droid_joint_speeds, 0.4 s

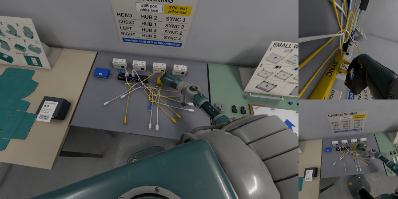R joints -10 34 -10 88 -57 14 14, 524 -276 59, 87 -26 -42, 32 95 6, 0, tips 16 38 106, 19 53 108, 6 45 63, -10 43 56, -22 42 51. Torso joints 843. Base. Head -18 65. Camera 106 -21 741, 40 -13 -91, -31 -95 0

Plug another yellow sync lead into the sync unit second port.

[-0.01, 0.05, -0.03, 0.06, 0.00, -0.05, 0.05, 0.90, -0.004, -0.046, 0.011, -0.008, 0.056, 0.011, 0.000, -0.003, 0.027, 0.001, -0.011, 0.018, -0.001, -0.004, 0.012, 0.000, 0.000, 0.000, 0.000, 0.00, 0.00]
